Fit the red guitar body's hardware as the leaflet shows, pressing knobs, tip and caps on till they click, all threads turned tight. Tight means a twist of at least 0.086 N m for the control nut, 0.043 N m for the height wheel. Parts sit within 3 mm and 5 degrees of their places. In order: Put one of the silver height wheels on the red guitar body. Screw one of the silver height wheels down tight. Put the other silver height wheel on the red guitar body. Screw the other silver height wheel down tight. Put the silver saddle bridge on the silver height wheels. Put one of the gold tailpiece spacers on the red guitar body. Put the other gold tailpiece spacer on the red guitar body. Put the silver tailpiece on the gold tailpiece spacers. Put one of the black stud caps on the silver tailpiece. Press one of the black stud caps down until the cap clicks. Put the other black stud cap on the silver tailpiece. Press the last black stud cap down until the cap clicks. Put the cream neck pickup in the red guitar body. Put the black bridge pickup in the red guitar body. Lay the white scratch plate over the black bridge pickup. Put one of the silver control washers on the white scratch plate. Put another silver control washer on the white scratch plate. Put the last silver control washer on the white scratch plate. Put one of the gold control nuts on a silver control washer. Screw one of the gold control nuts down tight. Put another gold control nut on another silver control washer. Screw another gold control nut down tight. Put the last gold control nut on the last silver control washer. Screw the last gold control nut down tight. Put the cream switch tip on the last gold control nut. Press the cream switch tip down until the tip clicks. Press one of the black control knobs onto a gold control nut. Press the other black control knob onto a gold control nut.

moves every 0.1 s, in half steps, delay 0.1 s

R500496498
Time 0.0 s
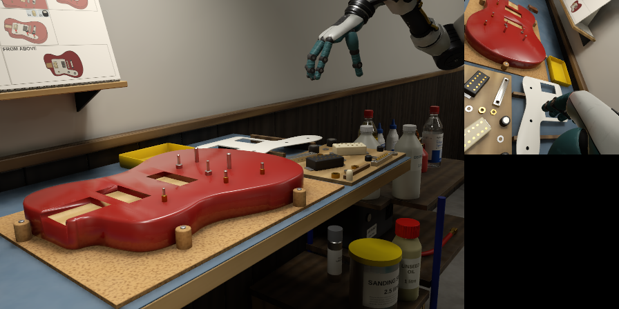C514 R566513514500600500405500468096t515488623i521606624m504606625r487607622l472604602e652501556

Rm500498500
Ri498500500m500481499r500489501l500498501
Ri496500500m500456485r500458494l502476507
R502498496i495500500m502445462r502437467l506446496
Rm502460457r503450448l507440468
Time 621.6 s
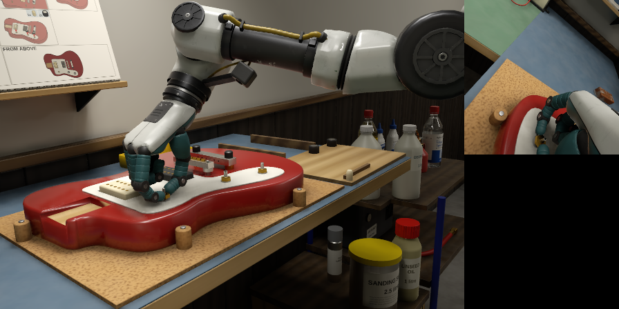C514 R477547395500600500427500432002t514534607i522558609m507544570r490541562l478541557e563500378

Rt505506496
Rt504506497
Rt502499500i499500499
Ri499503500
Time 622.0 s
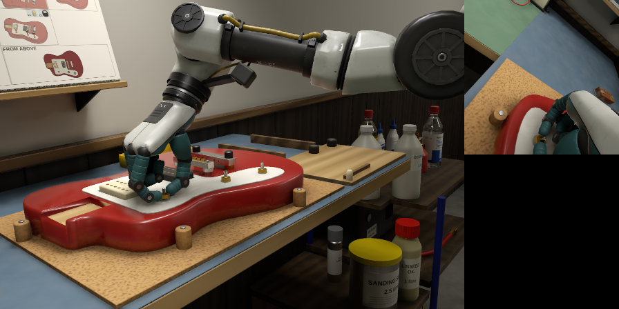C514 R477547395500600500427500432002t518534606i519558609m507544570r490541562l478541557e563500378

Rt502497500i499505500
Rt499498500i500504500
Rt495499500i505501500
Rt490501500i508498500
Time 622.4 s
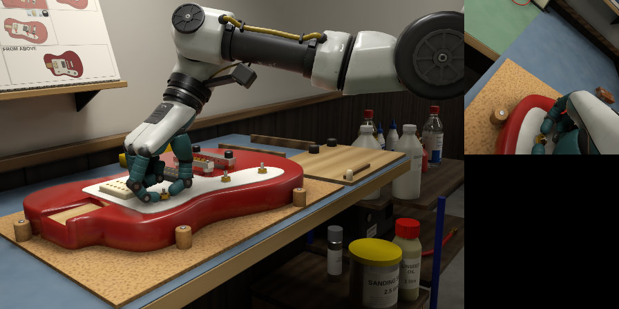C514 R477547395500600500427500432007t517531606i520563609m507544570r490541562l478541557e563500378

Rt489502500i509496499
Rt493503500i505495499
Rt499505500i500494499
Rt504507499i496493499
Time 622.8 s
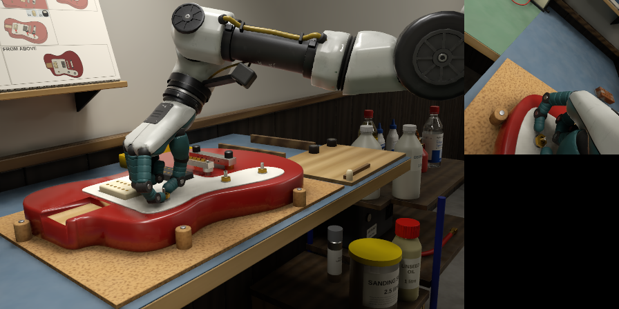C514 R477547395500600500427500432001t507535606i528557608m507544570r490541562l478541557e563500378

Rt506507498i496493498
Rt506505498
Ri497495497
Rt506505498i496495497
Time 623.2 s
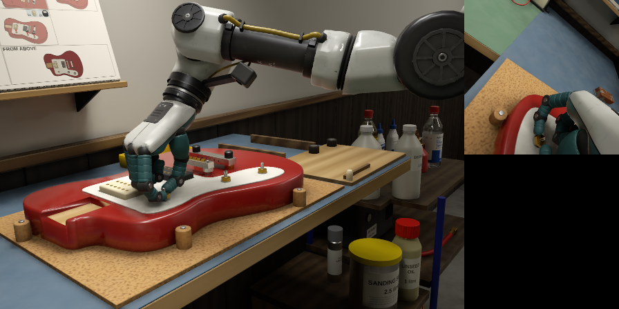C514 R477547395500600500427500432000t509535607i527556609m507544570r490541562l478541557e563500378

Rt506505497i495496497
Rt507505497
Rt507505496i496495496
Ri497495497
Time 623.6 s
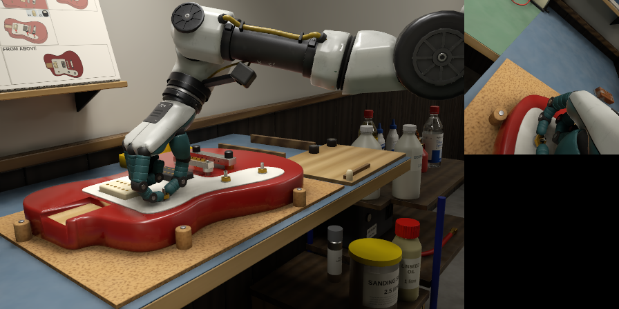C514 R477547395500600500427500432002t514534607i522558609m507544570r490541562l478541557e563500378

Rt505506497
hold
Rt502499500i499501499
Rt502498499i499504499
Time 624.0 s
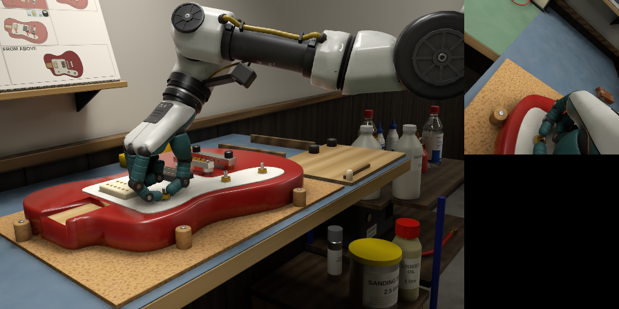C514 R477547395500600500427500432002t518534606i519558609m507544570r490541562l478541557e563500378

Rt501497500
Rt497498500i503503500
Rt492500500i507500500
Rt489502500i510497500
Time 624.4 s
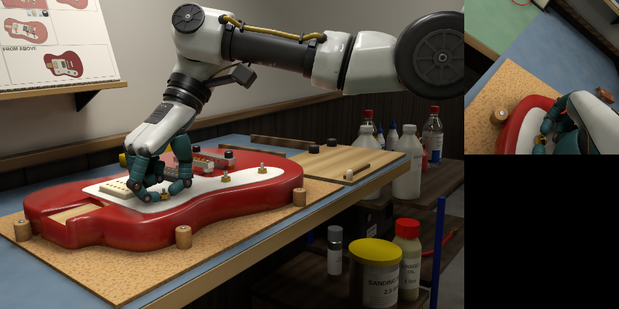C514 R477547395500600500427500432007t515531606i522562608m507544570r490541562l478541557e563500378

Rt491503500i507496500
Rt496504500i502495499
Rt502506499i497493498
Rt505507499i495492498
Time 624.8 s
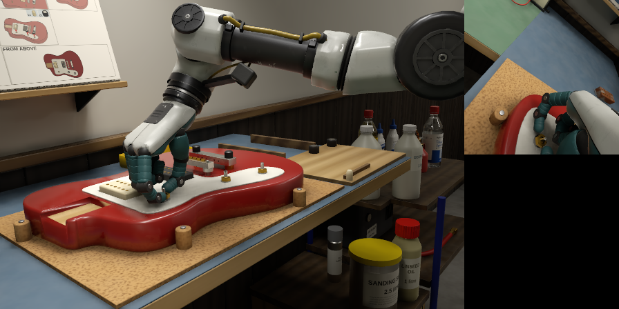C514 R477547395500600500427500432000t508536606i527556607m507544570r490541562l478541557e563500378

Rt506505499
Ri497495498
R502500498t506505497i497495497
Rt506505497i496495497
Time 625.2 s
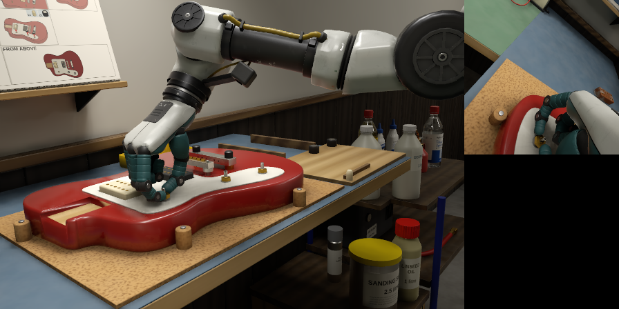C514 R477547395500600500427500432000t510535607i525556609m507544570r490541562l478541557e563500378

Rt507505497
Ri496495497
Rt506506496
Rt505506497i497495497
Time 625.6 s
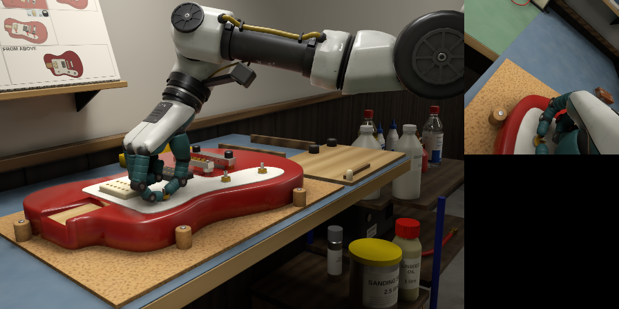C514 R477547395500600500427500432002t515534607i521557609m507544570r490541562l478541557e563500378

Rt505506497
Rt503499500i499500499
Rt502498499i500503499
Rt501497499i499505499
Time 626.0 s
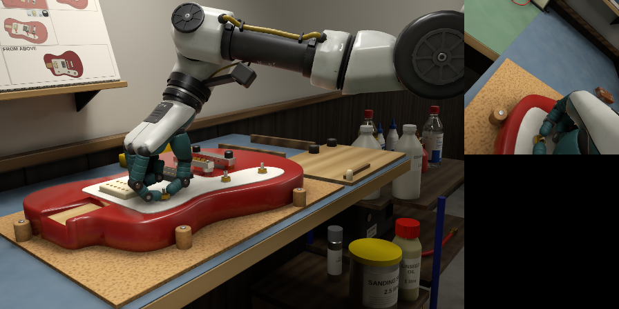C514 R477547395500600500427500432003t519533606i518559608m507544570r490541562l478541557e563500379

Rt498498500i501504500
Rt494499501i506501500
Rt490501501i510497500
Rt490502500i509496500
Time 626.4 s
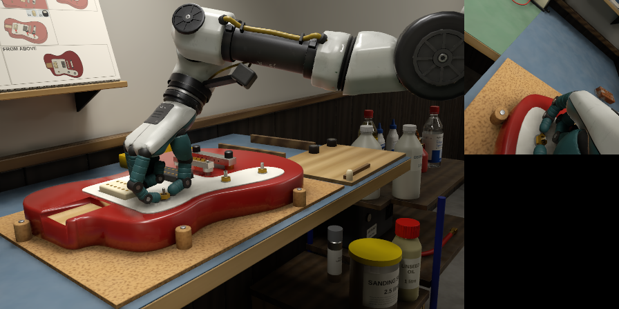C514 R477548395500600500427500432007t513531607i524562608m507544570r490541562l478541557e563500378

Rt494503500i504495500
Rt500505499i499494499
Rt505508499i496492498
Rt505508498i495493497
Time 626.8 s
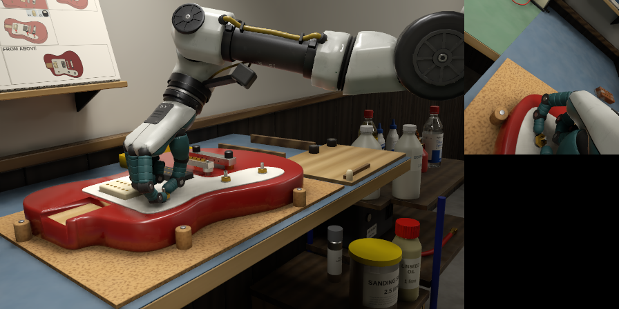C514 R477548395500600500427500432000t509536606i527555608m507544570r490541562l478541557e563500378

Rt505505499
Rt506504498i497496497
Ri497496497
Rt506503498i496496497
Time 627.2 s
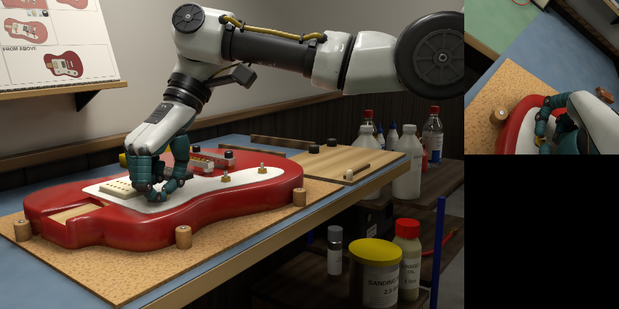C514 R477548395500600500427500432000t511536607i525556608m507544570r490541562l478541557e563500378

Rt506504497i496496497
Rt507504497i497496497
Ri497495497
Rt505505497i498495497
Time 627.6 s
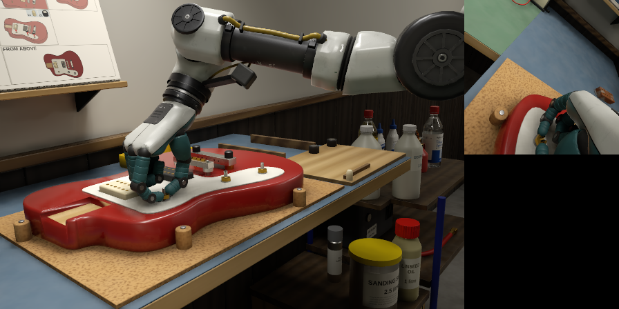C514 R477548395500600500427500432001t516534607i520557609m507544570r490541562l478541557e563500378

Rt504506497
Rt502499500i500502500
Rt502497500i499505499
Rt500497500i500504499
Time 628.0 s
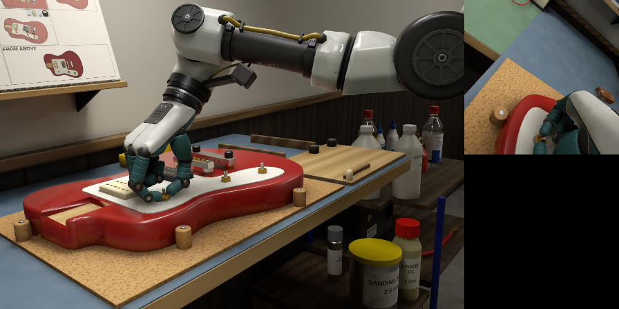C514 R477547395500600500427500432004t519533606i518560609m507544570r490541562l478541557e563500378

Rt496498500i504502500
Rt491500500i508499500
Rt490502500i510497500
Rt492503500i506496500
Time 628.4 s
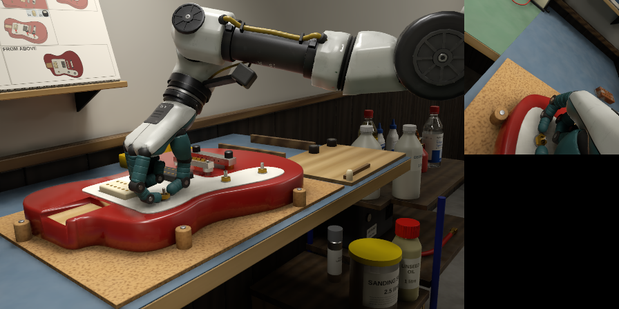C514 R477548395500600500427500432006t511532606i526561608m507544570r490541562l478541557e563500378

Rt498504500i502495499
Rt503507499i497493498
Rt505508498i495492497
Rt505505499
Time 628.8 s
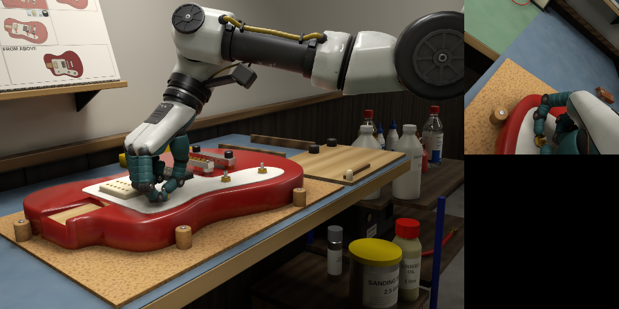C514 R477547395500600500427500432000t509536607i527556608m507544570r490541562l478541557e563500378

Rt505505498i496495498
Rt506504497
Rt506504497i496495497
Rt506505497i496495497
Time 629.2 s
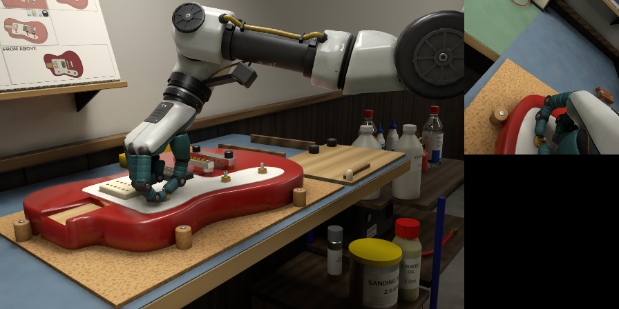C514 R477547395500600500427500432001t512534607i524557609m507544570r490541562l478541557e563500379

Rt506506497i496495497
Rt506506497i497494497
Ri498494497
Rt504506497
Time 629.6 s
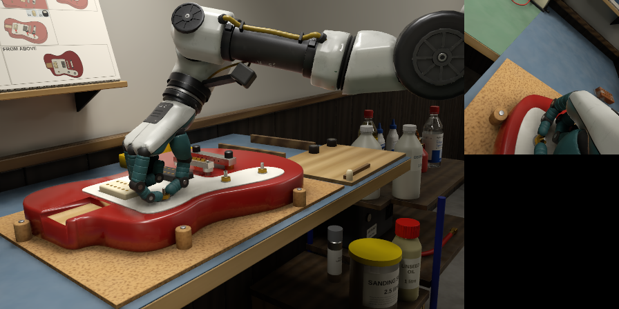C514 R477547395500600500427500432002t517534607i519558609m507544570r490541562l478541557e563500379

Rt502499500i499501499
Rt502498499i499504499
Rt501497499i499505499
Rt497498500i502503500
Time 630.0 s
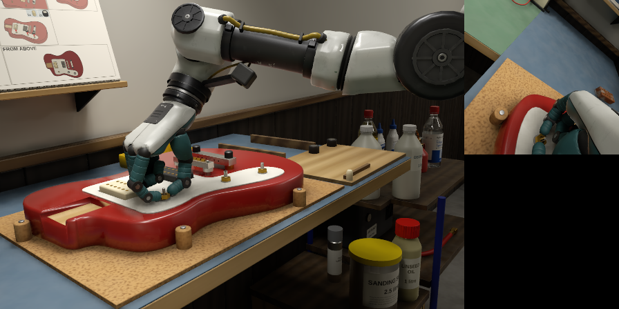C514 R477548395501600500427500432006t520532606i518562608m507544570r490541562l478541557e563500378

Rt492500500i506500500
Rt489501501i509497500
Rt490502501i508496500
Rt496503500i504495499
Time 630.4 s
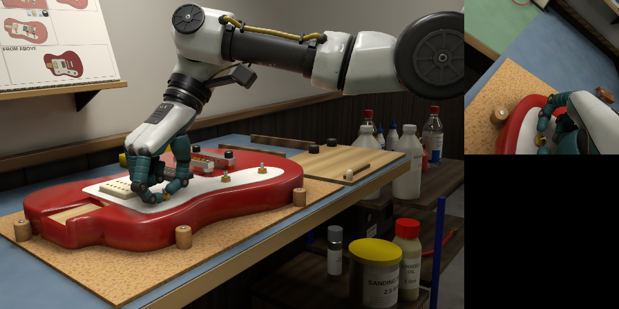C514 R477548395500600500427500432005t509532607i527560608m507544570r490541562l478541557e563500378

Rt502506499i499494499
Rt505508498i496492498
Rt506506499i496494498
Ri496495498
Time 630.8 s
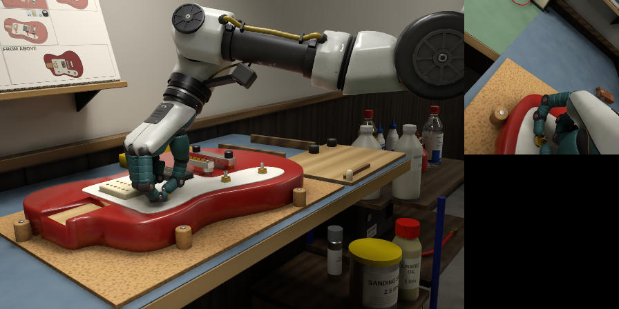C514 R477547395500600500427500432000t509536607i527555608m507544570r490541562l478541557e563500378

hold
Rt506504497i496495497
Ri496495497
Rt506505496i495495496
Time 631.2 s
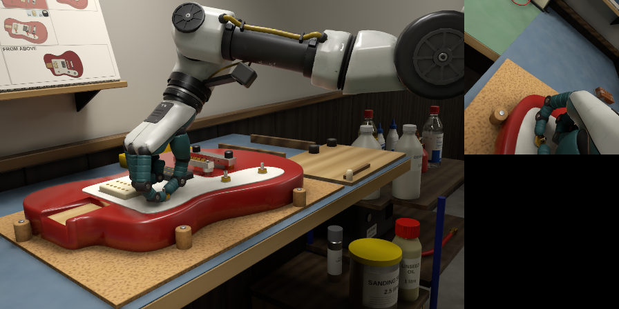C514 R477547395500600500427500432001t513534607i524557609m507544570r490541562l478541557e563500378

Rt506506496
Rt505506497i497495497
hold
Rt502499500i499500499
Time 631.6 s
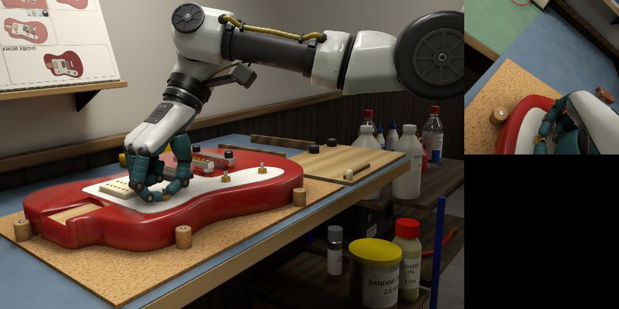C514 R477547395500600500427500432002t517534607i518558609m507544570r490541562l478541557e563500378

Ri500503499
Rt502497499i500505499
Rt499498500
Rt495499500i505501500
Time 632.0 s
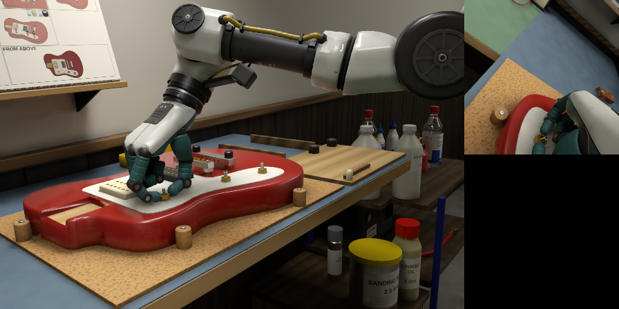C514 R477548395500600500427500432007t519531606i518563608m507544570r490541562l478541557e563500378

Rt490501500i508498500
Rt489502500i509496500
Rt493503500i505495500
Rt499504500i500494499
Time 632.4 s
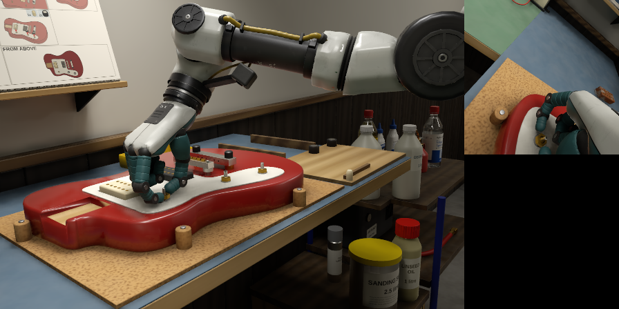C514 R477548395500600500427500432003t507533606i528559608m507544570r490541562l478541557e563500378

Rt504507499i497493498
Rt506507498i496493497
Rt506505499i497495498
Ri496495498
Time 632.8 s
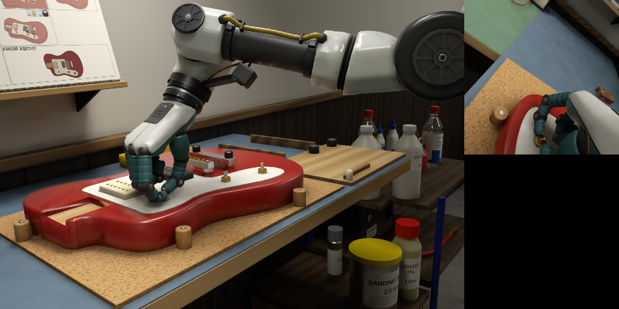C514 R477547395500600500427500432000t509536607i527556608m507544570r490541562l478541557e563500378

Rt506504498
Rt506504497i495495497
Rt507505497
Ri496495497
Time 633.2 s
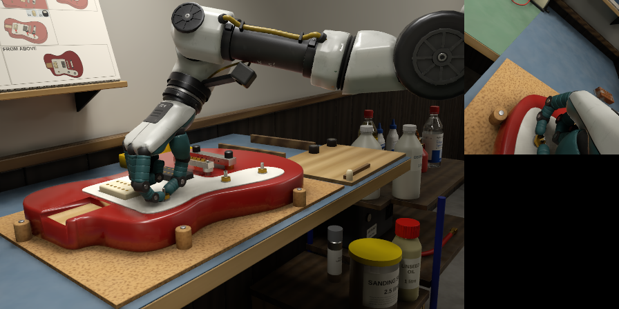C514 R477547395500600500427500432001t513534607i523557609m507544570r490541562l478541557e563500379

Rt506506497i497495497
hold
Rt504506497
Rt502499499i499501499
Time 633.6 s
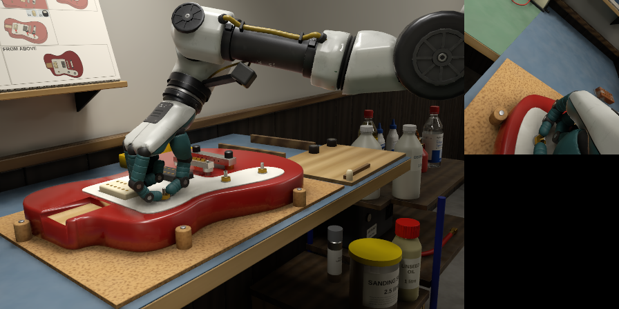C514 R477547395500600500427500432002t517534607i519558609m507544570r490541562l478541557e563500379

Rt502498499i499504499
Rt501497499i500504499
Rt497498500i503503500
Rt492500500i507500500
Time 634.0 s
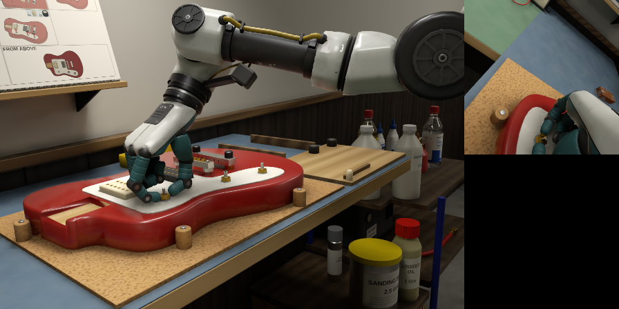C514 R477548395500600500427500432007t518531606i519562608m507544570r490541562l478541557e563500378

Rt489501501i509497500
Rt491502501i507496500
Rt497504500i503495499
Rt502506499i498493499
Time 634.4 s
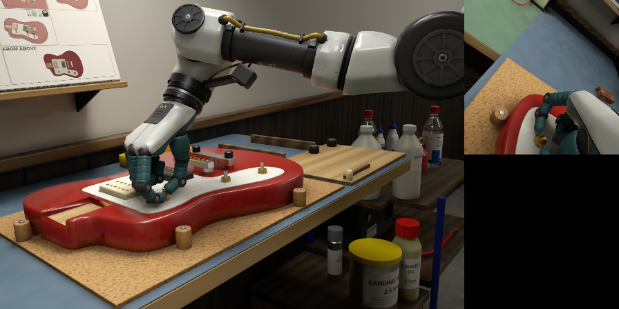C514 R477548395500600500427500432002t507534607i528558608m507544570r490541562l478541557e563500378

Rt505508498i495492498
Rt505505499
Rt506505498
Ri497495497
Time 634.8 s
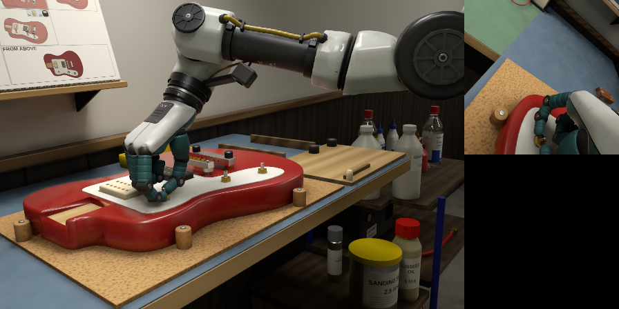C514 R477547395500600500427500432000t510536607i526556609m507544570r490541562l478541557e563500379

Rt506505497i496495496
Rt506505497
Rt506505497i496495497
Rt506505497i497495497
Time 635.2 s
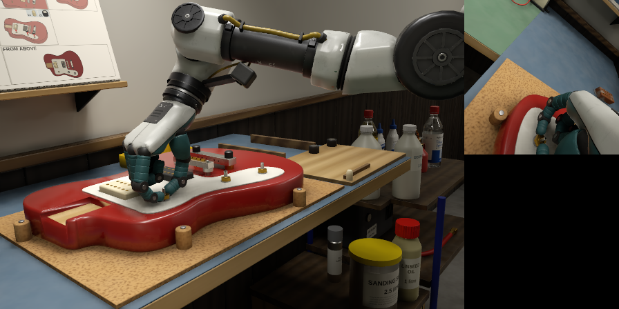C514 R477547395500600500427500432001t514534607i522558609m507544570r490541562l478541557e563500379

Ri497495497
Rt505506497
Rt502499500i499500499
Rt502498499i499503499
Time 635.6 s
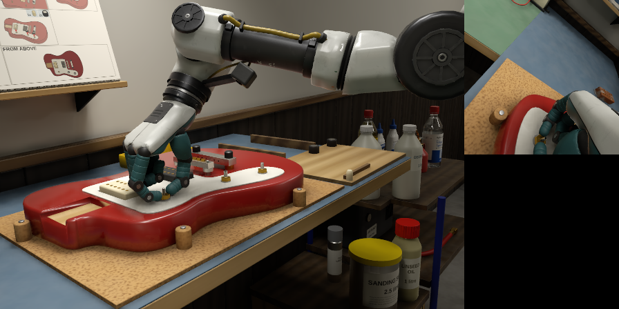C514 R477547395500600500427500432002t518534607i518559609m507544570r490541562l478541557e563500379

Rt501497499i499504499
Rt498498500i501503500
Rt494499500i506501500
Rt490501501i509498500
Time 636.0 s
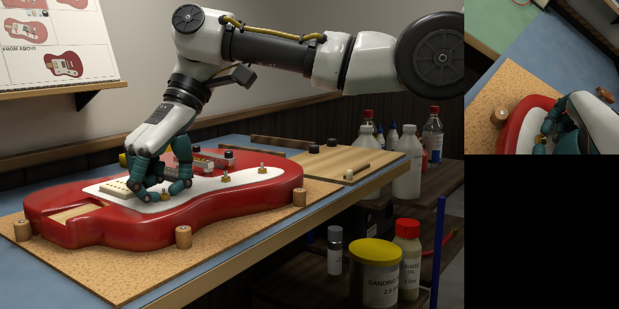C514 R477548395500600500427500432007t516531606i520562608m507544570r490541562l478541557e563500378

Rt490502501i509496500
Rt494503500i504495499
Rt500505499i499494499
Rt504507498i496493498
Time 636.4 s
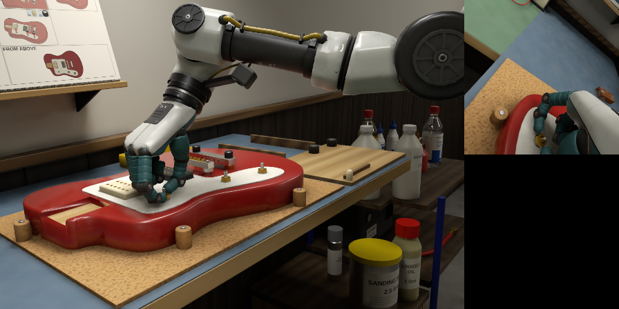C514 R477548395500600500427500432001t508535606i528557608m507544570r490541562l478541557e563500378

Rt505507498i496493498
Rt506505499i497495498
Ri496495497
Rt506504498i496496497
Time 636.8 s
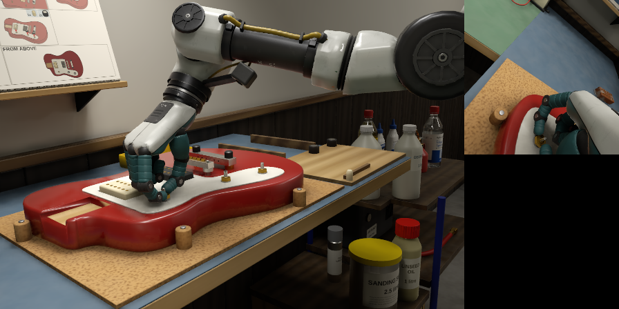C514 R477547395500600500427500432000t510536607i526556609m507544570r490541562l478541557e563500379

Rt507504497i496495497
Ri496495497
Rt506505497
Rt506506497i497495497
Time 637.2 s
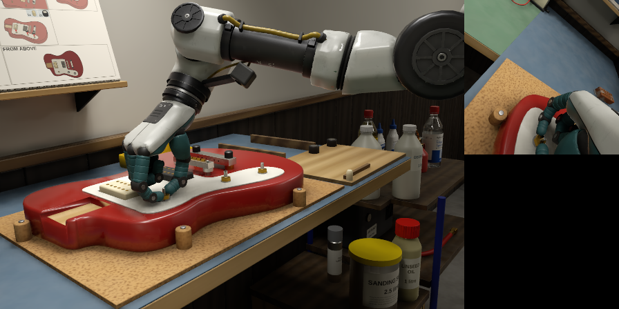C514 R477547395500600500427500432001t515534607i522557609m507544570r490541562l478541557e563500379

hold
hold
Rt502499500i499502499
Rt502497499i499505499
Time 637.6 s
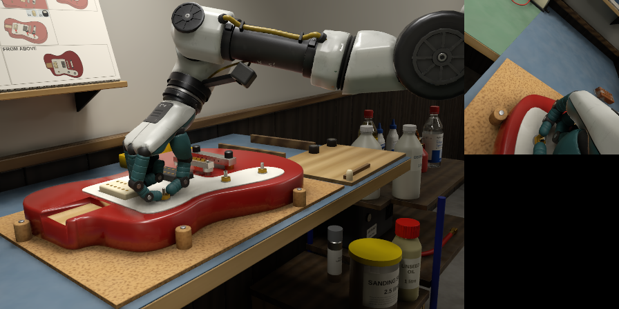C514 R477547395500600500427500432002t518534607i519559609m507544570r490541562l478541557e563500379

Rt500497499i500504499
Rt496498500i504502500
Rt491500500i508499500
Rt489502501i509497500
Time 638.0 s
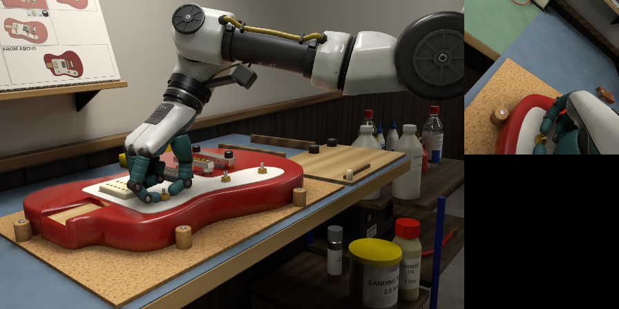C514 R477548395500600500427500432007t515531606i522562608m507544570r490541562l478541557e563500378

Ri506496500
Rt498504500i502494499
Rt503507498i497493498
Rt505508498i495492498
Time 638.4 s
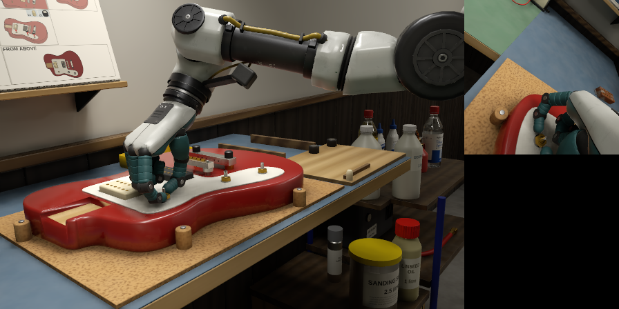C514 R477548395500600500427500432000t508536606i527556607m507544570r490541562l478541557e563500378

Rt505505499
Rt506505498i497495498
Ri496495497
Rt506505497i496496497
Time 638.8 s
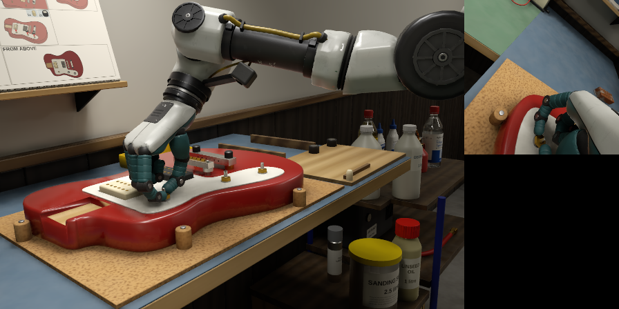C514 R477547395500600500427500432000t511535607i525556609m507544570r490541562l478541557e563500379

Rt507505497i496496497
Ri496495496
Rt506505497
hold
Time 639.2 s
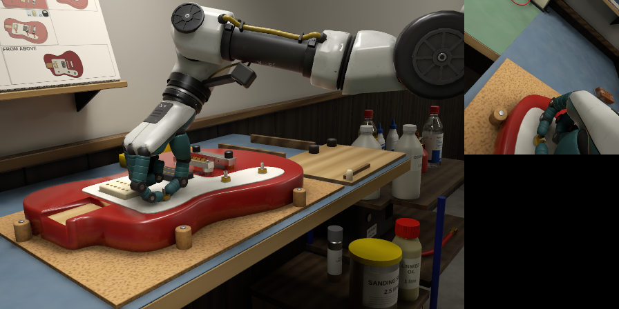C514 R477547395500600500427500432002t515534607i521558609m507544570r490541562l478541557e563500378

Rt504506497i499494497
Rt502499499i499501499
Rt502498499i499504499
Rt501497500i499505500
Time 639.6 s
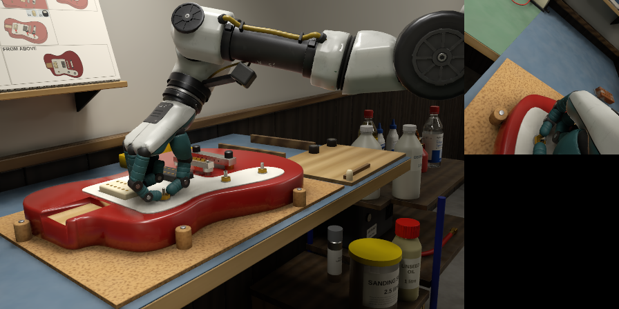C514 R477548395501600500427500432004t519533606i518560608m507544570r490541562l478541557e563500378

Rt498498500i502503500
R500496498t493500500i507500500
Rt490501500i510497500
Rt490502500i508496500
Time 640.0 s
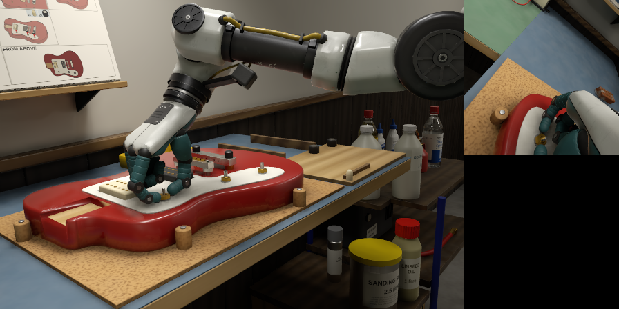C514 R477548395500600500427500432006t512532606i525562608m507544570r490541562l478541557e563500378

Rt495503500i503495499
Rt501506500i498494499
Rt505508499i495492498
Rt506506499
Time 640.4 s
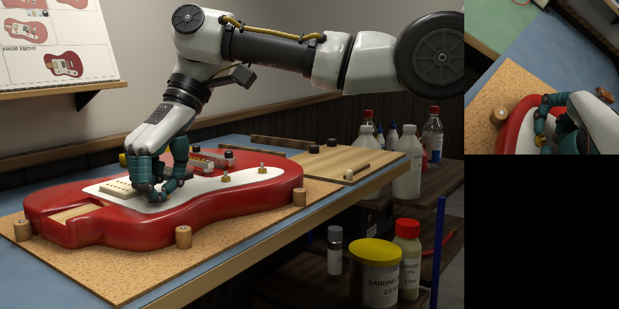C514 R477548395500600500427500432000t509536607i526556608m507544570r490541562l478541557e563500379

hold
Rt506504498i497495497
Rt506504497i496495497
Rt507504497
